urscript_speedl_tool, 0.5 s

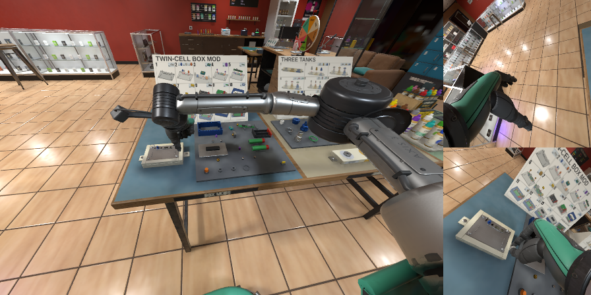R -130 321 376, 0 100 3, -12 -3 99, 0, tips 15 35 124, 17 52 126, 7 44 68, -10 41 61, -22 40 55. L -453 92 222, 0 100 0, 73 0 -68, 96, tips 15 12 123, 21 -106 124, 4 -106 125, -13 -107 122, -28 -104 102. Base. Head -15 33. Camera 390, 2 66 75, 100 -4 0

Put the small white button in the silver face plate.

speedl(in_tool([0.125, 0.069, 0.023, 0.00, 0.00, -0.06]), a=5) # right
rq_move(255) # right
set_thumb([0.000, 0.000, 0.000]) # right
set_index([0.000, 0.000, 0.000]) # right
set_middle([0.000, 0.000, 0.000]) # right
set_ring([0.000, 0.000, 0.000]) # right
set_little([0.000, 0.000, 0.000]) # right
speedl(in_tool([0.000, 0.000, 0.000, 0.00, 0.00, 0.00]), a=5) # left
rq_move(0) # left
set_thumb([0.000, 0.000, 0.000]) # left
set_index([0.000, 0.000, 0.000]) # left
set_middle([0.000, 0.000, 0.000]) # left
set_ring([0.000, 0.000, 0.000]) # left
set_little([0.000, 0.000, 0.000]) # left
set_base([0.000, 0.000, 0.000])
set_head([0.00, 0.00])
